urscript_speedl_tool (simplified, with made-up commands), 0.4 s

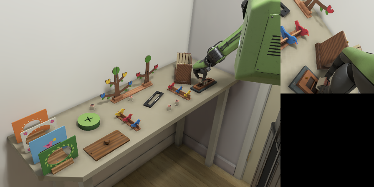R 351 748 1341, 24 95 21, -71 2 71, 7, tips 15 31 124, 16 61 125, 6 45 63, -10 43 56. Base. Camera 818, 1 54 84, 100 -2 0

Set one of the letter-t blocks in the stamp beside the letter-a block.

speedl(in_tool([-0.019, 0.000, 0.010, 0.02, -0.02, 0.07]), a=5)
rq_move(255)
set_thumb([0.000, 0.000, 0.000])
set_index([0.000, 0.000, 0.000])
set_middle([0.000, 0.000, 0.000])
set_ring([0.000, 0.000, 0.000])
set_base([0.000, 0.000, 0.000])
